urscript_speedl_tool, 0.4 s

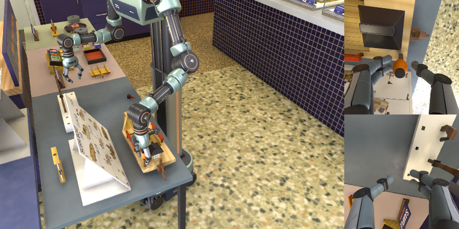R -599 855 1541, 1 100 0, -76 1 -65, 35, tips 0 -27 145, 12 25 146, -12 25 146. L -142 911 925, 1 100 -1, 47 -1 -88, 41, tips 0 30 145, 12 -28 147, -12 -29 146. Base. Camera 1024, -1 59 81, 100 2 0

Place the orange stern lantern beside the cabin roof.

speedl(in_tool([0.000, 0.000, 0.000, 0.00, 0.00, 0.00]), a=5) # right
rq_move(184) # right
set_thumb([0.000, 0.000, 0.000]) # right
set_index([0.000, 0.000, 0.000]) # right
set_middle([0.000, 0.000, 0.000]) # right
speedl(in_tool([0.005, 0.000, -0.044, 0.02, -0.03, 0.00]), a=5) # left
rq_move(172) # left
set_thumb([0.000, 0.000, 0.000]) # left
set_index([0.000, 0.000, 0.000]) # left
set_middle([0.000, 0.000, 0.000]) # left
set_base([0.000, 0.000, 0.000])
